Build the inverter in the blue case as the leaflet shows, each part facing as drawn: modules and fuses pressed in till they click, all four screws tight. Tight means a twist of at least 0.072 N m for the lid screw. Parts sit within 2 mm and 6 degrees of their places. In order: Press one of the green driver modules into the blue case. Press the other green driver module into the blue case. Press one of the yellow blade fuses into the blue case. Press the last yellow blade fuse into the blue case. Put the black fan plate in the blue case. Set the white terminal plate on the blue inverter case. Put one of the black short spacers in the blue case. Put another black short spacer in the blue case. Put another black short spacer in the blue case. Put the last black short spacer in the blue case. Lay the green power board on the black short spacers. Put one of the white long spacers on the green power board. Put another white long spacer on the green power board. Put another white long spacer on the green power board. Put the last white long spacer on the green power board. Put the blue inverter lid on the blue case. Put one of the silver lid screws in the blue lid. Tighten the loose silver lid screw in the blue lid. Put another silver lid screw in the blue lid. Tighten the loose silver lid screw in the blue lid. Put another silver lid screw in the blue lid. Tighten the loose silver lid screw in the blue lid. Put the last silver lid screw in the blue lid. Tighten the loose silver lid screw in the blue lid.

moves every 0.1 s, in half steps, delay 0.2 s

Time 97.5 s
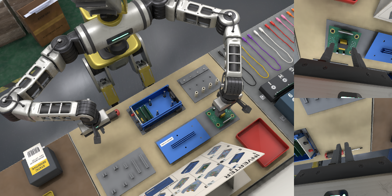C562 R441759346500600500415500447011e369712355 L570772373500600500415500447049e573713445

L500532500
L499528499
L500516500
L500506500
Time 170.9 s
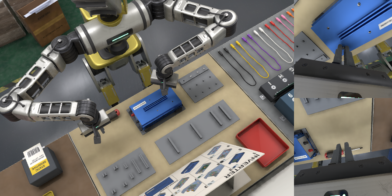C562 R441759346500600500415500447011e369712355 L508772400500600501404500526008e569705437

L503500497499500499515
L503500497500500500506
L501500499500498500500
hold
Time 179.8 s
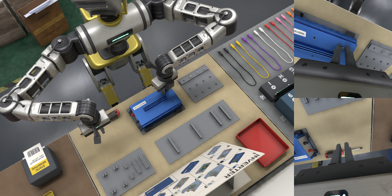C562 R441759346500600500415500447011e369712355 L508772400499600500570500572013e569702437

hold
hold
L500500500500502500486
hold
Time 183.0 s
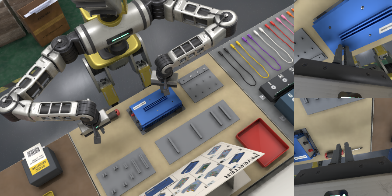C562 R441759346500600500415500447011e369712355 L508772400499600500402499522007e569705437

L503502500501500499514
L503502500501500499506
hold
hold
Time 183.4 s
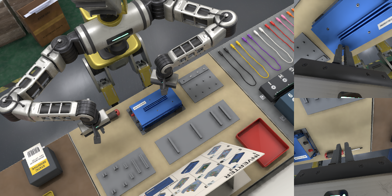C562 R441759346500600500415500447011e369712355 L508772400500600500404500527016e569706437

L500496500
L504482504500498500500e501482507
L512470511500494500500
L535472527500484500500
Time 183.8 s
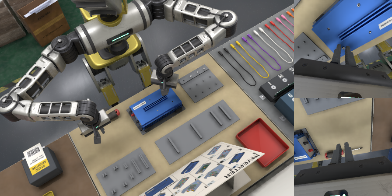C562 R441759346500600500415500447011e369712355 L508771400500600500404500527013e569705437

L558482547500474500507
L571492557499468501500
L573498560500468500500
L576500561501468499500
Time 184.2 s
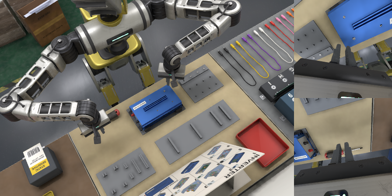C562 R441759346500600500415500447011e369712355 L518766407500600500401500512020e574702448

L575502559501468499500
L566514556500470500500
L556528547500474500500
L535542527501484499500
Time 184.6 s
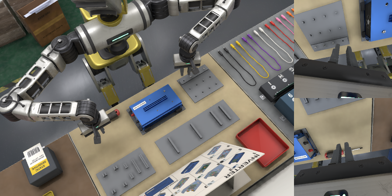C562 R441759346500600500415500447011e369712355 L534766420500600500401500488020e579706474

L514550509
L503542500e500504494
L500528500
L500512500
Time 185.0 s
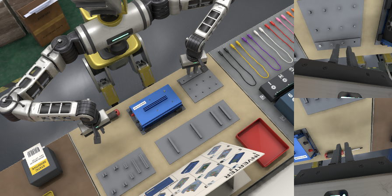C562 R441759346500600500415500447011e369712355 L540776426500600500402500478020e578711487

hold
hold
L499510501
L499518501
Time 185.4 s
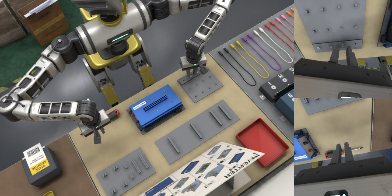C562 R441759346500600500415500447011e369712355 L540778426500600500402500478020e578711486

L500518500
L500514500
L500510500
L500508500
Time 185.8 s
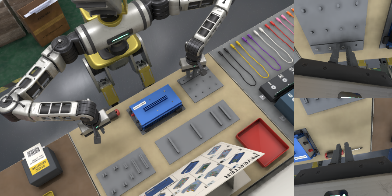C562 R441759346500600500415500447011e369712355 L540781426500600500402500478020e578712485

hold
hold
L500500500500498500480
hold
hold
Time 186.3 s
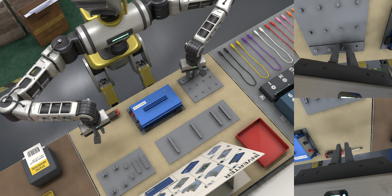C562 R441759346500600500415500447011e369712355 L540783426500600500402500478020e578713485

hold
L500496500
L500478500
L500456500
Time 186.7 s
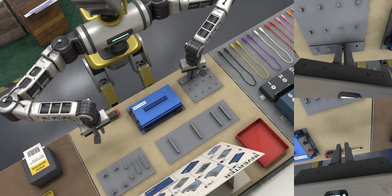C562 R441759346500600500415500447011e369712355 L540783426500600500403500477008e578713485

L500440500
L497432497
L483436478500492500500
L465448456500480500500
